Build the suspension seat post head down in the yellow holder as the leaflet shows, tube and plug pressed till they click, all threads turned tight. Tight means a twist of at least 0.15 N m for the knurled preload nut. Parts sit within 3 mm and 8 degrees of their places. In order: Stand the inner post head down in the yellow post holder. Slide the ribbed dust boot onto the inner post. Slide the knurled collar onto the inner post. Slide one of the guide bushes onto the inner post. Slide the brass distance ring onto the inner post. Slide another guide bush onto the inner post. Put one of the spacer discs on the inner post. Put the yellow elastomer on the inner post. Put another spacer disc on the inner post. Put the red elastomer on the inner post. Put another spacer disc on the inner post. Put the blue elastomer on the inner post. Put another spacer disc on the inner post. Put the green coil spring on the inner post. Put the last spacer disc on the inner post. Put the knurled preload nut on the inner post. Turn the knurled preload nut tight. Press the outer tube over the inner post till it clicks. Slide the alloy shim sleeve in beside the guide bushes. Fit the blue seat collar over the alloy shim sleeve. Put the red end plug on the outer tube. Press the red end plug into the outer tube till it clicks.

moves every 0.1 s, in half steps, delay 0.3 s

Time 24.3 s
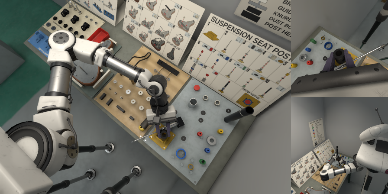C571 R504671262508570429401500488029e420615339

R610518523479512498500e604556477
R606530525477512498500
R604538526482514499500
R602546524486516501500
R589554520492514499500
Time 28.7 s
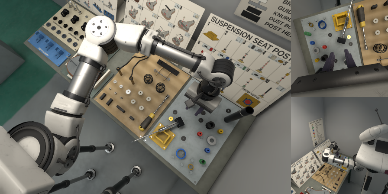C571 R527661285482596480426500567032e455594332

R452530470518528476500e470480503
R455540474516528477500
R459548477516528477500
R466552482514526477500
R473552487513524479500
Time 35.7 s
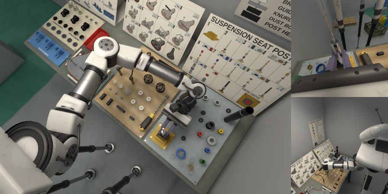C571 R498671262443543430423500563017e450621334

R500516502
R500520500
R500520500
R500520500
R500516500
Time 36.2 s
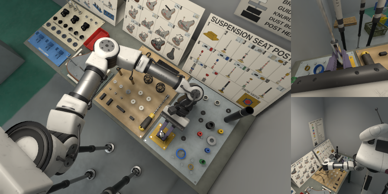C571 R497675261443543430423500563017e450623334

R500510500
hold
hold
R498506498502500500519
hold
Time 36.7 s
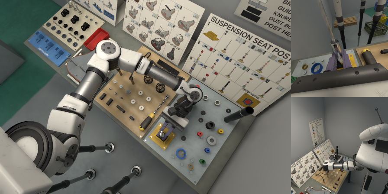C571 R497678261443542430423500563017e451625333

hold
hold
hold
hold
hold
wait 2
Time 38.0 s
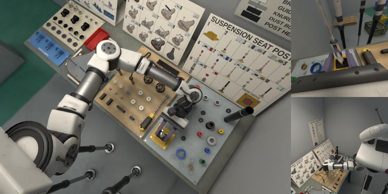C571 R498678262443543430422500563036e451625333

R564486551509468494500
R572480540511466494500
R578478527513466494500
R588478515515466493500
R595482507517466495500e528472495
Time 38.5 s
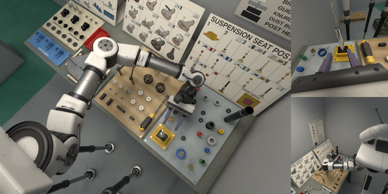C571 R511676275460549422411500545046e449621334

R601490498517466495500e537472491
R602500492515466495500e540480487
R599514486514466498500e544490484
R592526483514466498500e542496482
R576540482514468499500e530502486
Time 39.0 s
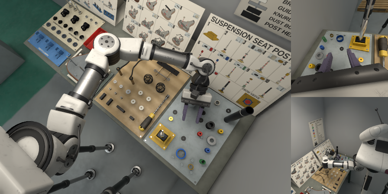C571 R534672277486561422401500517046e457615333

R559540487512470500500e521500490
R535540492508478501500e511506494
R520526496504486499500
R506518497
R502508498
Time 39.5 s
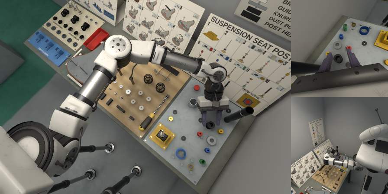C571 R554680274507570429401499490046e464615329

hold
hold
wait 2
R500508502
R500516502
R500530502
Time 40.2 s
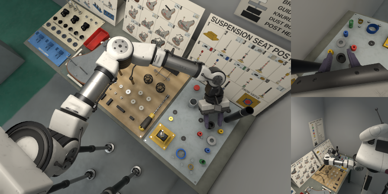C571 R555683273510570430401500486046e465616329

R500536500
R500534500
R500524500
hold
R500504500
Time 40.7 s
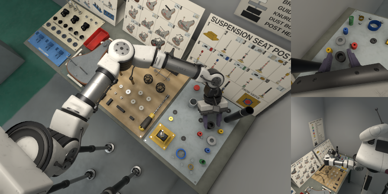C571 R555689274510570430401500486046e465620328

hold
R500500500502498500460
R500500500502500500460
R500500500500500500460
R500500500
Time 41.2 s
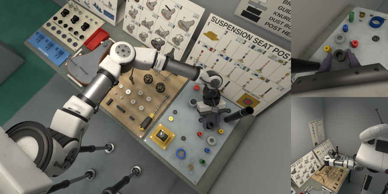C571 R556691274510571430401500486046e465621328

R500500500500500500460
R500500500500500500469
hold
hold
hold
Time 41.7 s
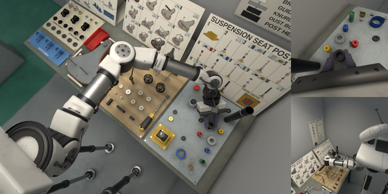C571 R556691274510571430401500486031e465621328

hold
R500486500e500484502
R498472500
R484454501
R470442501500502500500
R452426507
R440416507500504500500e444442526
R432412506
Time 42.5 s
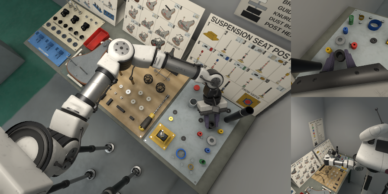C571 R554685274510571430401500486031e462615330

R428414505
R423418504e424448518
R421420502e425444512
R421420500498502502500
R420420498498504502500
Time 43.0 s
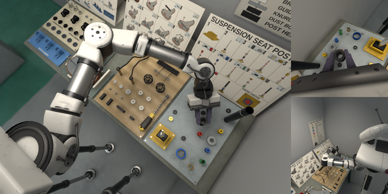C571 R538664275509571430401501487030e444601336

R422418498498506500500
R422418496498506500500e425478499
R424416495498506500500e426488497
R426416495498506500500e432488494
R432422494498506500500e440492493
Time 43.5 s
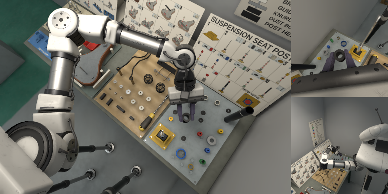C571 R518643275508571430401500490030e424590337

R440432493500506500500e453510496
R458450491e473516499
R474468492498504502500e484504499
R489484494e494496499
R496494499e498502500
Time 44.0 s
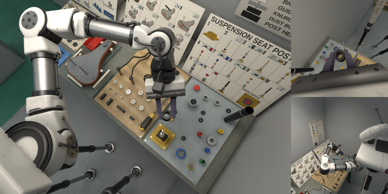C571 R500624273505571430400501494030e410590336

Re498500500
hold
hold
R501500486
R503500471
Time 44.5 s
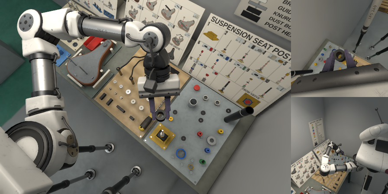C571 R498621272503571429400500495030e409589336

R504500457
R505502450
R505512460
R504526477
R501548492
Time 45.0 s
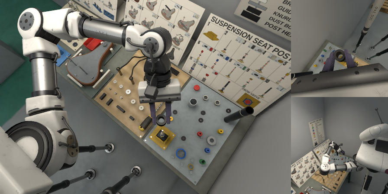C571 R499621266503571429400499495030e412588336

R500566498
R498578500e499526504
R500580500e501524504
R500580500
R500580500
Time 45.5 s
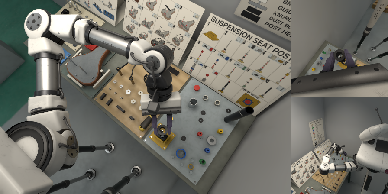C571 R499632262503570429400499495030e414593337

R500576502
R500568502
R498550500
R498536500
R500532500
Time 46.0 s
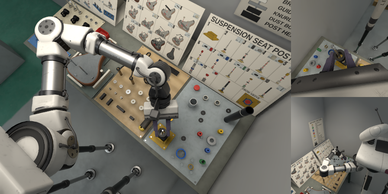C571 R499652262503570429400499495030e415602338

R500540500e506508501
R500558500e505518503
R500570500
R498578500502500500500
R498576502
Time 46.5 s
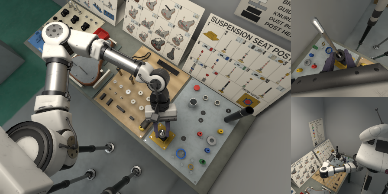C571 R499663261503570429400500495030e416606339

R498560500
R500540500
R500520500
hold
hold
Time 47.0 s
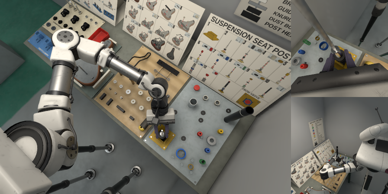C571 R499680261504571429400500495030e417615338

hold
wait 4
R498500498500500500516
hold
hold
hold
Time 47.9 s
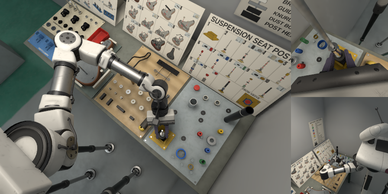C571 R499682261503571430400500495030e418615338

hold
hold
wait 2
R500500512500500500508
R499500529e488494500
R501498551500498500500e480492500
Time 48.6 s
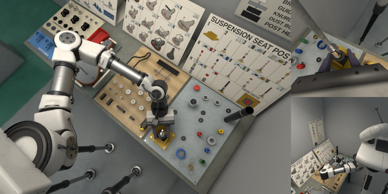C571 R498682261503571430400500495046e418615338

R507496564
R525490560500496500500
R547488546
R574488525500496500500
R597490507500496500500e584502503
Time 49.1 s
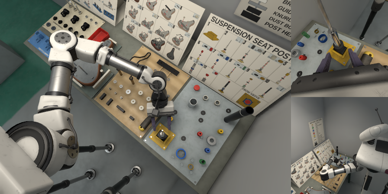C571 R500681273505571430400500494054e414614338

R608494489500496500500e599504498
R608498478500496500500e602508492
R605504465500494500500e601510486
R602508457e598510480
R599512450500496498500e595514475
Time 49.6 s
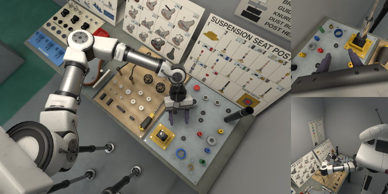C571 R524679275506571430400499491054e435616338

R594516444500496498500e590514469
R583522444
R570522449502496500500
R548520461
R528516475500496498500
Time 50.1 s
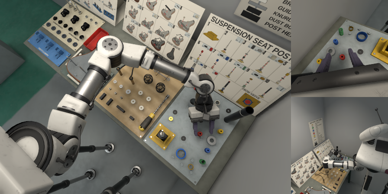C571 R548682262508570430401500488054e460620331

R512510490
hold
hold
R500500500
R500502500
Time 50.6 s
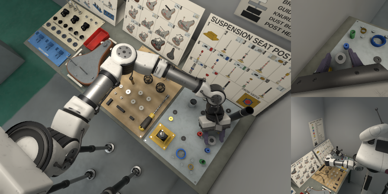C571 R555686256510571430401500486054e466623327

R502514500
R502526500
R502534500
R500532500e503512495
R500520500
R500508500
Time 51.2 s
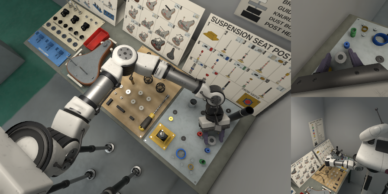C571 R555690256510570430401500486054e467625326

hold
R500500500500500500460
R500498500500500500460
R500498500500500500460
R500500500
hold
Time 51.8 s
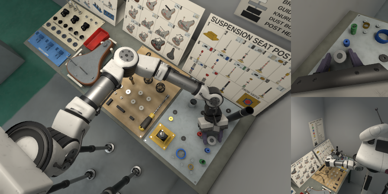C571 R555693256510571430401500486054e467626326

hold
hold
hold
R500500500500500500460
hold
hold
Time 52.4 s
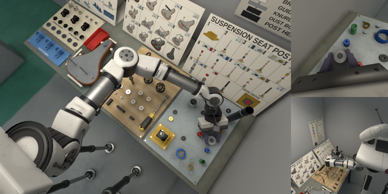C571 R555692256510571430401500486040e467626326

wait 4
R500486500
R500468500
R494440501
R484418501500502500500e485450517
R464404504500508500500e475444521
R449398509500510500500e460442526
R439400513500512502500e454448525
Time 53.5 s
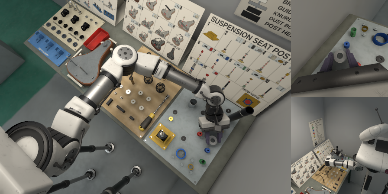C571 R555684256510571430401500486040e465620328

R438400517498510502500e451450523
R445398522498508500500e449450519
R454394525498506500500e454448514
R455392522e455444510
R450396517500500502500
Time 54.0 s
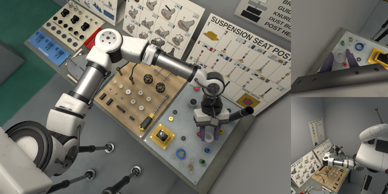C571 R541659260505571430400500493040e454606334

R437402513500498500500
R422414508
R407432503
R398448498e403476505
R397466494e403484501
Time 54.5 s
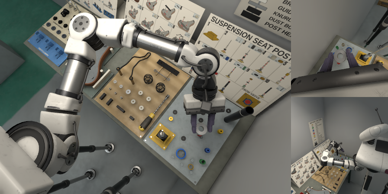C571 R528633264504571430400500494040e438593337

R405478493e412494498
R430492492e436502495
R456500494498502502500
R479502496
R493500497500502500500
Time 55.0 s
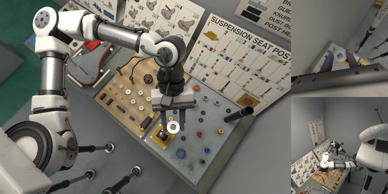C571 R503622263505571430400501494040e415590337

R500500500
hold
hold
hold
hold
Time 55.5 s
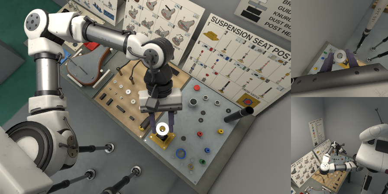C571 R499623263503571430400500495040e414590337

R500502500
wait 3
R500512498
R499528496
R499550496
R500566498
